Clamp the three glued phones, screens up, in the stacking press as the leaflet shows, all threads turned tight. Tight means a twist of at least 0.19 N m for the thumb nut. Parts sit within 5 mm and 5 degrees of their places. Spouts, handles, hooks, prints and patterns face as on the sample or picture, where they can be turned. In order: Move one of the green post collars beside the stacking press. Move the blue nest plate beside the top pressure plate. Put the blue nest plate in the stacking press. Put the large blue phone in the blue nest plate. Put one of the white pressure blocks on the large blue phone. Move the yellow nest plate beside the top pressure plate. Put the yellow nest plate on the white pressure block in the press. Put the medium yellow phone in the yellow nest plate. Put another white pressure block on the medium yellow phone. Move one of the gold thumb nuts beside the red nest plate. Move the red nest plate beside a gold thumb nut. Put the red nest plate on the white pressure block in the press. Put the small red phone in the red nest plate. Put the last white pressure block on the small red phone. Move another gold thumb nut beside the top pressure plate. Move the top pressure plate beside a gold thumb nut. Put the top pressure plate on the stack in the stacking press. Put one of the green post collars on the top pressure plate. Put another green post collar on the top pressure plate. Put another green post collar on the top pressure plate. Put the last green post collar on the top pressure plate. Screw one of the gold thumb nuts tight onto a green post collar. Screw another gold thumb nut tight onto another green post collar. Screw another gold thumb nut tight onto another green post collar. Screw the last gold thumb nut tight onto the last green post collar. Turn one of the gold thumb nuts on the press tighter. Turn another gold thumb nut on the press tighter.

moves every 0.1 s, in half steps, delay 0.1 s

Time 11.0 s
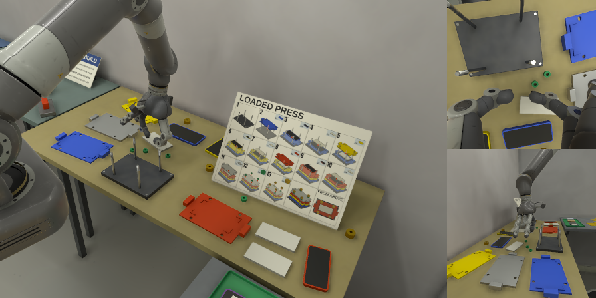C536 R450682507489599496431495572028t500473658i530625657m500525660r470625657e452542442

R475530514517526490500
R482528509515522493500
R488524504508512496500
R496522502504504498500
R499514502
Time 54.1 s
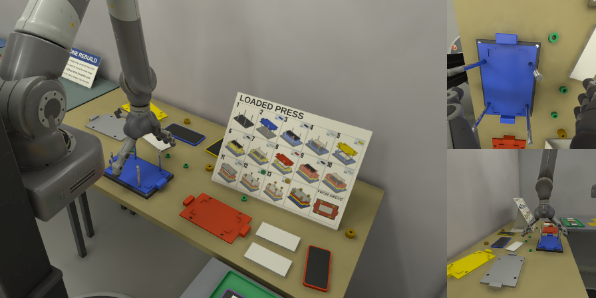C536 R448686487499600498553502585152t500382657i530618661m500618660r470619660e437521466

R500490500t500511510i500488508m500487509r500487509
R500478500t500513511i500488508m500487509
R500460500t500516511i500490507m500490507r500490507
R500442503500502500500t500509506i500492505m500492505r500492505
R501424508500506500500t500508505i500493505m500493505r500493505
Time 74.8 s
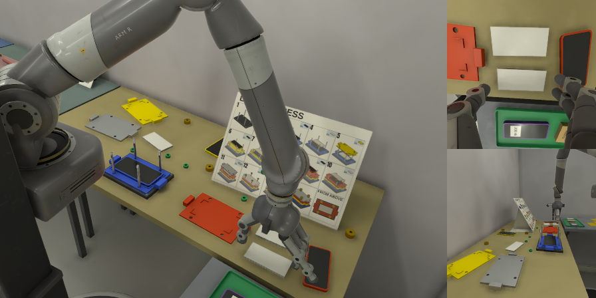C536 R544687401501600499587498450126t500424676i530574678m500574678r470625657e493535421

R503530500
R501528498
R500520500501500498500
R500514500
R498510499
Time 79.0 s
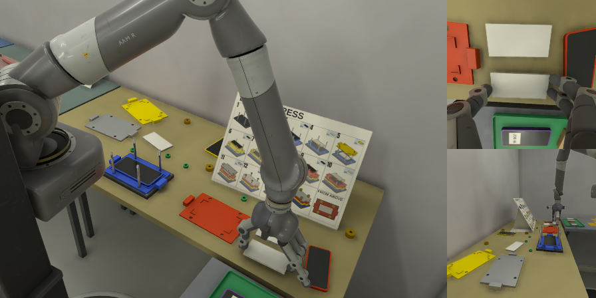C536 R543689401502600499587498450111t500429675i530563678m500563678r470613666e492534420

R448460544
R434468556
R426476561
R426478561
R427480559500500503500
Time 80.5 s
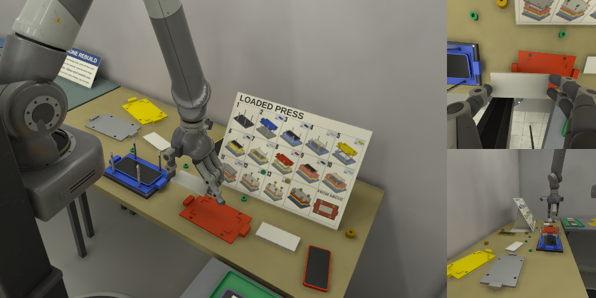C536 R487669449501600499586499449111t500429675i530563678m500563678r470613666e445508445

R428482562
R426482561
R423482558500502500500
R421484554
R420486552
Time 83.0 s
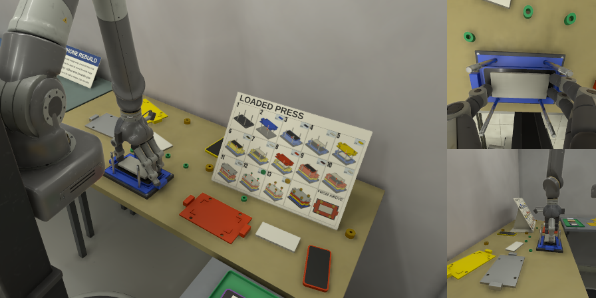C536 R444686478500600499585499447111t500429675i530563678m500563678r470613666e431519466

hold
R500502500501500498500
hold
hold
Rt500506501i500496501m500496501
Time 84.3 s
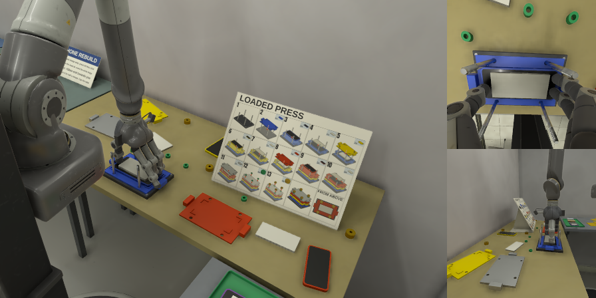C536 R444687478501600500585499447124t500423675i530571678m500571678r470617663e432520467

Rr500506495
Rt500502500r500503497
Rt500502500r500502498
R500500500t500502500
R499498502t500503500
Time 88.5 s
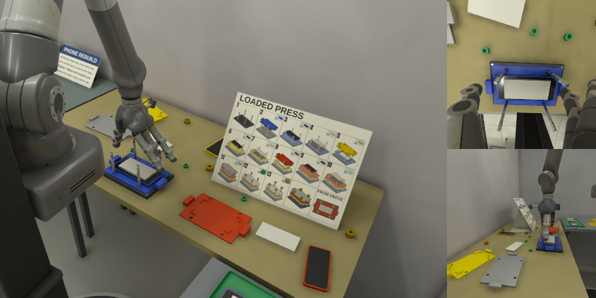C536 R443679486501600500585499447152t500409676i530625657m500589678r470625657e417516465

R499460502t500510500m500489500
R498444506500496500500t500507500m500488500
R499436516500492500500t500507500m500488500
R498442523497488500500t500506500m500488500
R498464535497484500500t500507499m500488500
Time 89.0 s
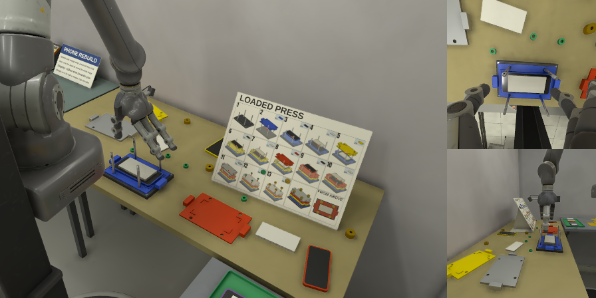C536 R443667487501600501586500449120t500424676i530625657m500568678r470625657e410509456

R497490547500478500500t500507499m500488500
R498506562500472500500t500508500m500488500
R500514570500468500500t500509500m500488500
R500518573500466500500t500509500m500488500
R502518574500466500500t500510500m500488500
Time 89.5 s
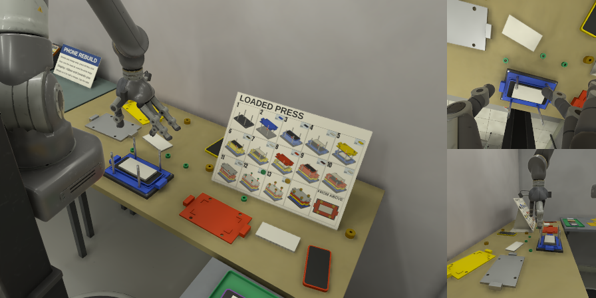C536 R442664503501600499596499473089t500436676i530625657m500549678r470625657e408514461

R502518577500466500500t500510500m500488500
R505518577502466501500t500510500m500495500
R505520577502464501500t500509500m500495500
R505518577502464501500t500511500
R503518576502466501500t500512500m500498500
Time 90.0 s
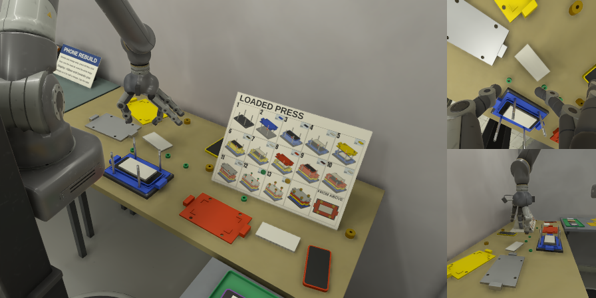C536 R444669524500600499600500507064t500449676i530625657m500536678r470625657e412524473

R503518576502466501500t500512500
R505520577502466501500t500506499i500498502m500489498r500498502
R505518577503466500500t500503500i500499500m500499500r500500501
R503518576503466500500t500503500i500500499m500502500
R503518576503466500500t500502500i500501499
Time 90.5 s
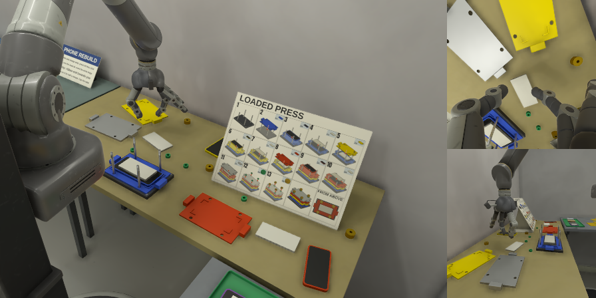C536 R445674543500600499593500536046t500461676i530624658m500530677r470624657e416534481

R505522574500466500500
R505524569500468500500r500501499
R503530556502476501500
R503534538503482500500
R500530522503490500500r500502498
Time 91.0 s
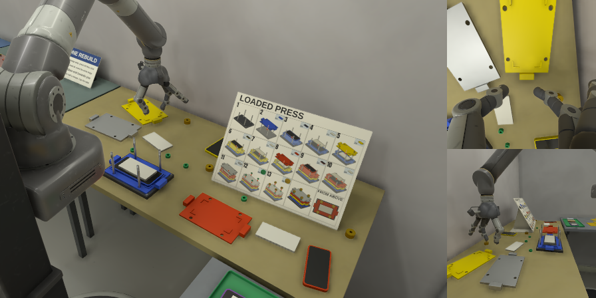C536 R446680562500600499578501562049t500462676i530625657m500535678r470623658e420550489

R499522509
R502510501
R503504500
hold
hold
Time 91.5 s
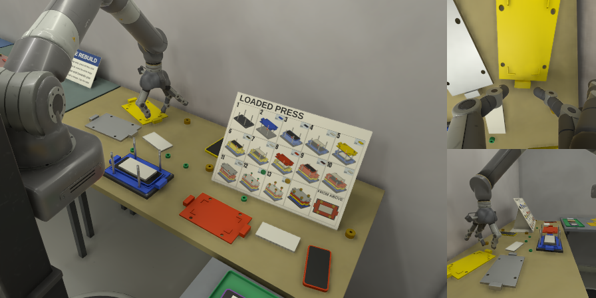C536 R446686566500600500576500565049t500462676i530625657m500535678r470623659e421556491

hold
R501508498
R503518500
R504528498
R506532499
R503526500
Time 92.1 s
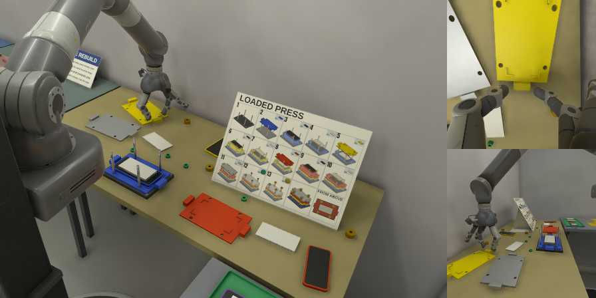C536 R447690565500600500576500565049t500462676i530625657m500535678r470623659e422560493

R500516500
hold
R500502500
hold
hold
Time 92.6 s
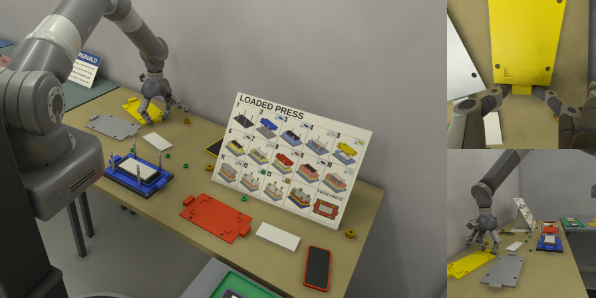C536 R447693565500600500576500565049t500462676i530625657m500535678r470623659e423561493

Rt500504500m500496500r500502498
Rt500505500m500495500
Rt500505500
Rt500505500m500495500
Rt500505500m500496500
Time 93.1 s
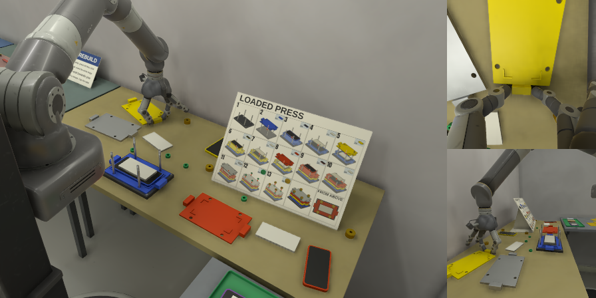C536 R447693565500600500576500565039t500467676i530625657m500530678r470622659e423561493

Rt500505500m500495500
Rt500503499m500495499r500502498
Rt500510497i500494505m500484495r500499501
Rt500517494i500493506m500474490r500496504
Rt500519494i500492506m500471489r500492506
Rt500520494i500492506m500471489r500491507
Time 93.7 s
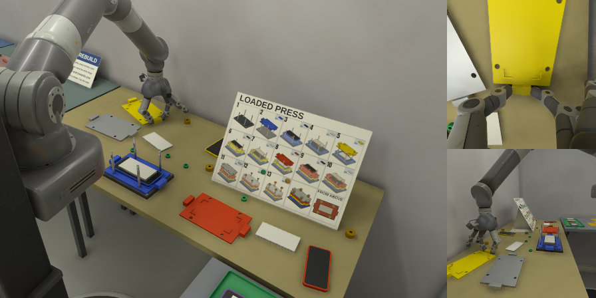C536 R447693565500600500576500565033t500470675i530618662m500527678r470617664e423561493

Ri500492506r500492506
Rt500519494i500492505r500492505
Ri500492505r500495503
Ri500492505r500496503
Ri500492505r500494503
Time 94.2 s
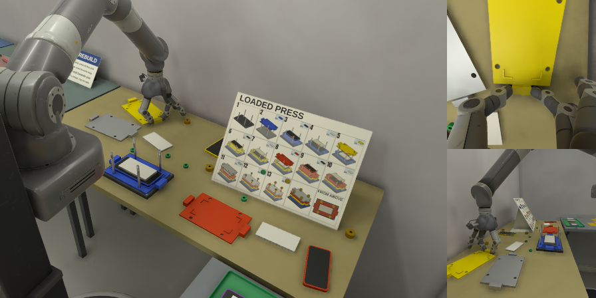C536 R447693565500600500576500565033t500471676i530606670m500527678r470607670e423561493

R500490500i500492505r500496502
R499478502i500493504r500501499
R496464502
R492454504
R482460502500502500500
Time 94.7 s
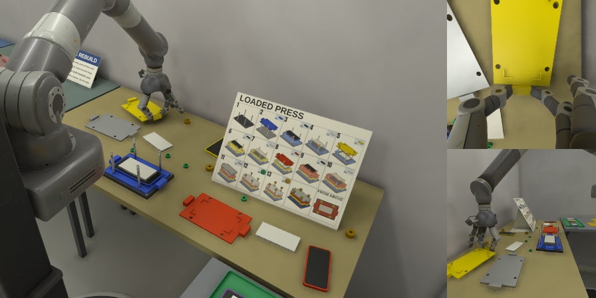C536 R446686566500600500576500565033t500471676i530597676m500527678r470602674e421556492

R469474495500504500500
R451488490500506500500
R435494484500506500500
R429498480
R430498478502502501500
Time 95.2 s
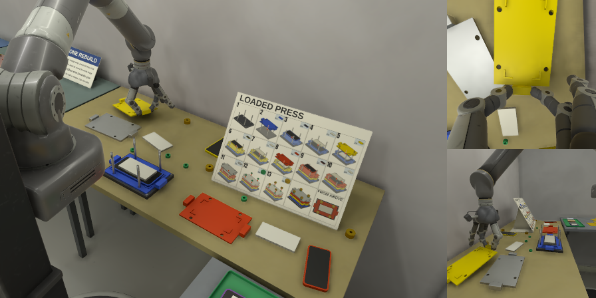C536 R432683563501600500578499562033t500471676i530597676m500527678r470603674e412550489

R428498477500498503500
R429498475499494502500
R433500473500484500500
R441500473500474500500
R457498478499468502500
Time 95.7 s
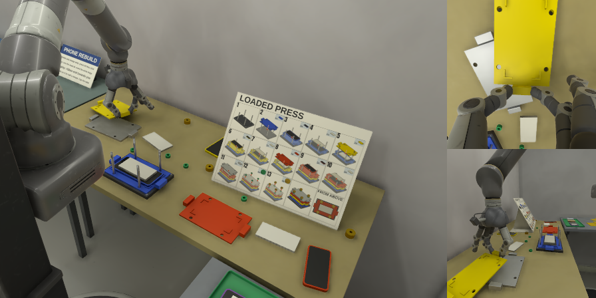C536 R413683556501600500571500570033t500471676i530597676m500527678r470603674e403545486

R470496487500466503500
R483500493502464501500
R487500498500464500500
R492498501499464502500
R492498504500466503500
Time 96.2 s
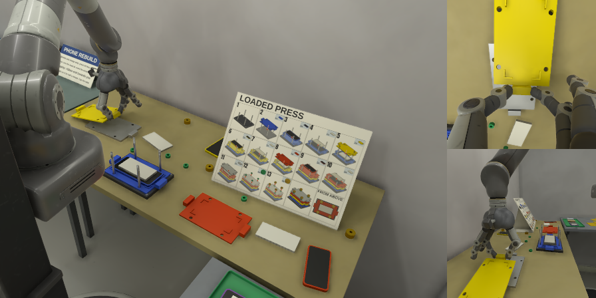C536 R408683554500600500543500590033t500471676i530597676m500527678r470603674e404543485

R495498507502470501500
R495500507500476500500
R498508503500486500500
R503516500
R507520497
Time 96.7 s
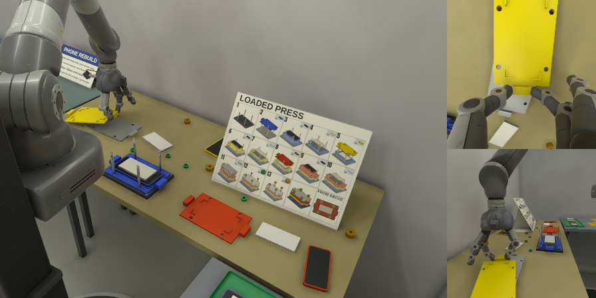C536 R407685556500600500526500597033t500471676i530597676m500527678r470603674e406545486

R507520497
R506518499
R504514501
R503508500
R501504498
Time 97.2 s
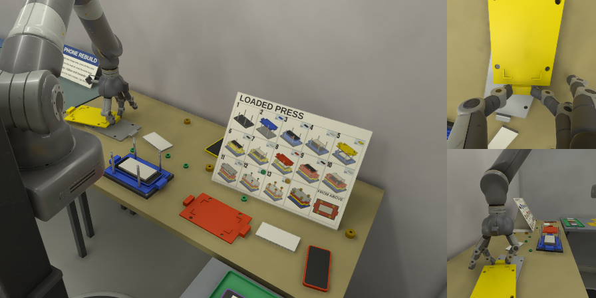C536 R408689555500600500526500596033t500471676i530597676m500527678r470603674e407548488

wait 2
Rt500514495m500478492r500504497
Rt500505499m500492498r500502499
Rt500499500m500501500r500501500
Rt500498500m500502500
Rt500497500m500503500
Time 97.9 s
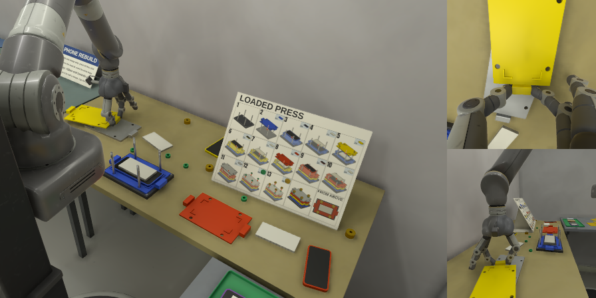C536 R408689555500600500526500596037t500469676i530597676m500530678r470603674e407548488

Rt500496500m500503500r500499500
Rt500494500i500513492m500505500r500511493
Ri500517490r500514491
Ri500516490r500517488
Ri500516489r500512491
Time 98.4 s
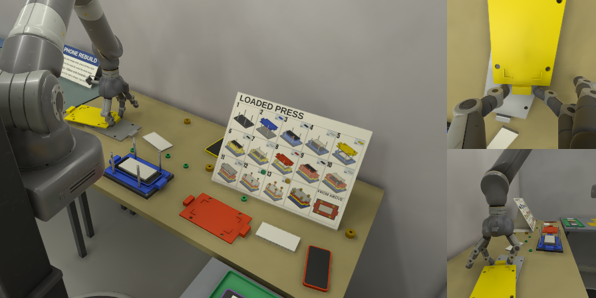C536 R408689555500600500526500596049t500463676i530612667m500535678r470615665e407548488

Ri500512491r500506494
Rr500505495
Ri500504497
hold
R500498500
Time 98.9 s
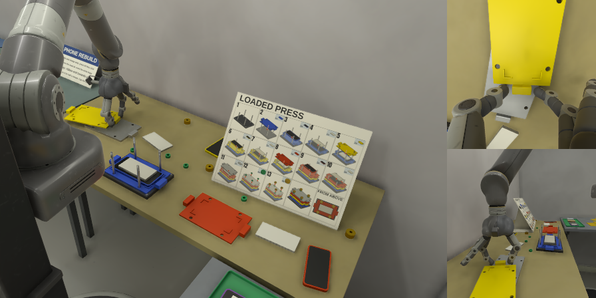C536 R408689555500600500526500596050t500462676i530624658m500535678r470624657e407548488

R497490500
R494484501
R481482503
R468484507
R469486510
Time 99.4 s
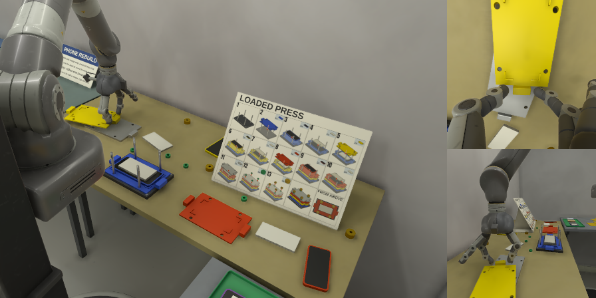C536 R404686556500600500526500596050t500462676i530624657m500535678r470624657e405546487

R475490507
R488494504
R497498500
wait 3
Rt500492503i500496504m500508503r500496504
Rt500474505i500485511m500520503r500485511
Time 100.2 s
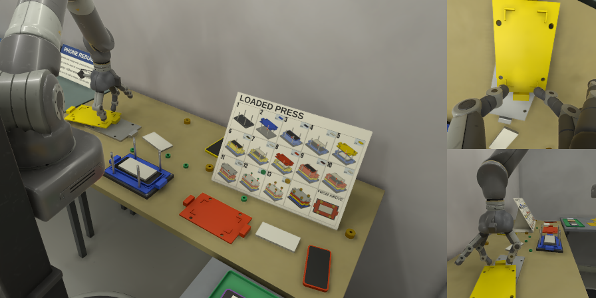C536 R401684557500600500526500596050t500462676i530624657m500536678r470624657e403546487

Rt500457503i500476517m500541503r500474518
Rt500455498i500475516m500542499r500472517
Ri500479511m500529497
Rm500517496r500489505
Rt500490497i500494502
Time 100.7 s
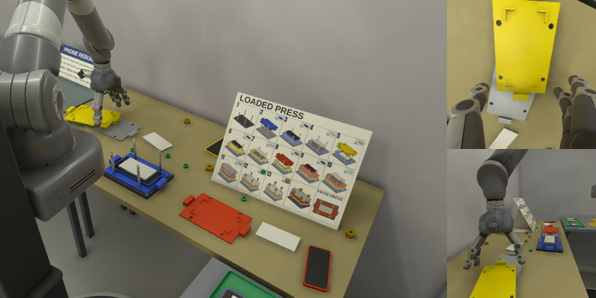C536 R401684557500600500526500596147t500413678i530594677m500584680r470593677e403546487

Rt500495498
R500498500t500502499i500496500m500497499r500496500
R500492500t500512500i500488500m500489500r500488500
R497484500m500489499
R492478501t500509499i500491499m500492499r500491499
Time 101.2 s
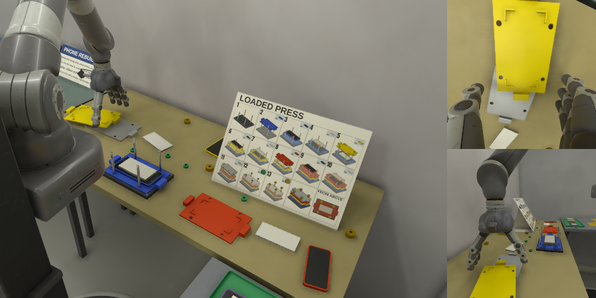C536 R401684557500600500526500596148t500413677i530585679m500584679r470585679e403545486

R483480503t500502499i500497499r500497499
R467490509i500498500r500498500
R454498514t500500499i500499500r500499500
R445504516t500501500m500499500r500500499
R445506516t500504501i500496500m500497501r500497500
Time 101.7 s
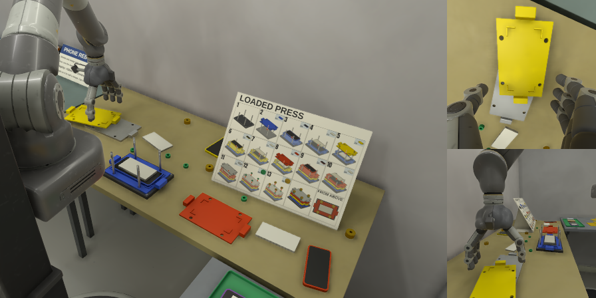C536 R393680559500600500527500596132t500420676i530576678m500576678r470576678e397546486

R458508512t500502500i500499500m500500501r500500499
R473514508i500501500m500501500r500501500
R487516505r500501500
R494516501
R498510499
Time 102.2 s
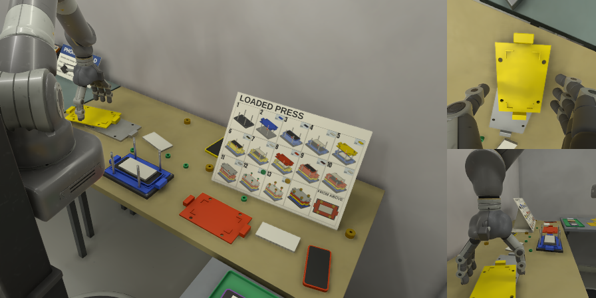C536 R384684562500600500526500596130t500422676i530575678m500576678r470576678e393551487

hold
R502500501
hold
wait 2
R501506498
R501514498
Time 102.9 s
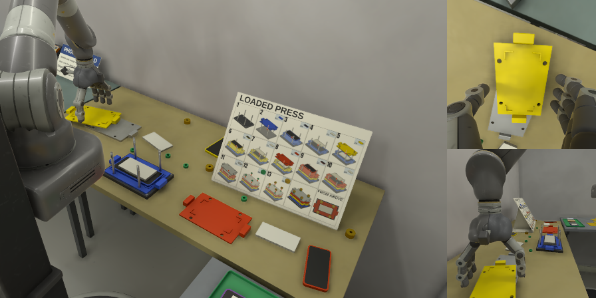C536 R384685562500600500526500596130t500422676i530575678m500576678r470576678e394551487

R500526497
R498530499
R500528500
R502518501500498500500
hold
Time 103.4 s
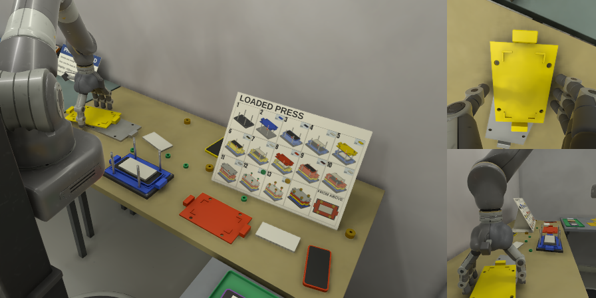C536 R384691562500600500526500596130t500422676i530576678m500576678r470576678e393555489

hold
hold
R498500499
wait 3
Rt500509500i500492500m500492500r500491500
Rt500512500i500488500m500488500r500487500
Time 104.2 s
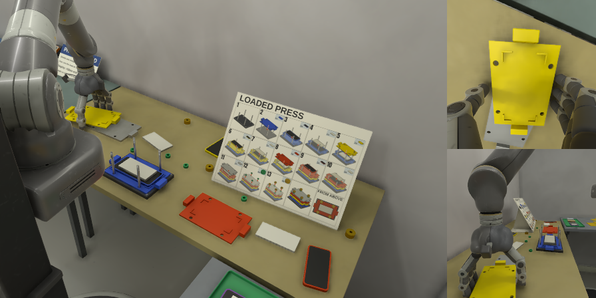C536 R384692562500600500526500597129t500423676i530575678m500576678r470575678e393556489

Ri500488500m500488500r500488500
Rt500502500i500501500m500495500r500500501
Rt500507502i500496501m500496501r500494501
Rt500521502i500489501m500491501r500488501
Rt500532501i500482501m500484501r500482501
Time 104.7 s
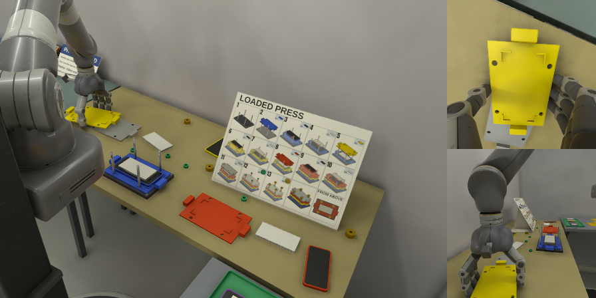C536 R384692562500600500526500597115t500428676i530567678m500567678r470566678e393556489

Ri500484501
Rt500534499i500481500m500481500r500480500
Ri500481500
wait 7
R503492500
R505480496
R511462488500502500500
